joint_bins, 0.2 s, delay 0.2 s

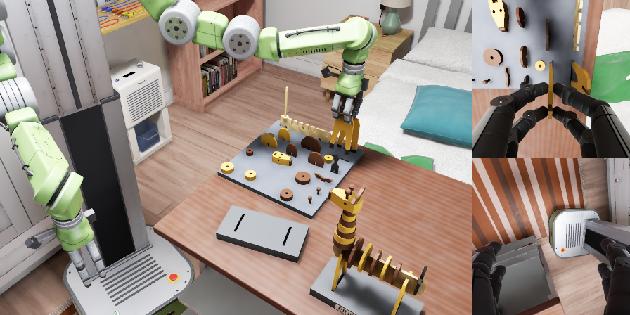R joints 3 -31 84 35 136 126 -48, 397 -193 89, -23 0 -97, -97 1 23, 126, tips 18 -74 147, 18 74 147, -18 74 147, -18 -74 147. L joints 43 35 31 35 42 -124 -77, 505 614 177, 0 0 -100, -23 97 0, 3, tips 18 9 147, 18 -10 147, -18 -11 147, -18 8 147. Torso joints 825. Base. Camera 1124 -289 855, -62 48 -62, 63 77 -3

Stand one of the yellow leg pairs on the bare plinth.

128 128 128 128 128 128 128 255 128 128 128 128 128 128 128 128 128 128 128 128 114 115 147 131 139 111 126 0 128 128 127 128 128 128 128 128 128 128 127 127 128 128 128 128
